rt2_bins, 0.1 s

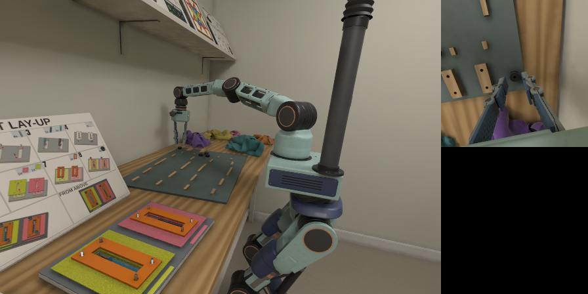R 656 -306 60, 1 0 -100, 99 16 1, 33. Base. Camera 47 845 359, 29 -93 -24, -95 -31 6

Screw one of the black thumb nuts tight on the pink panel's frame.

0 129 129 123 128 128 128 194 128 128 128
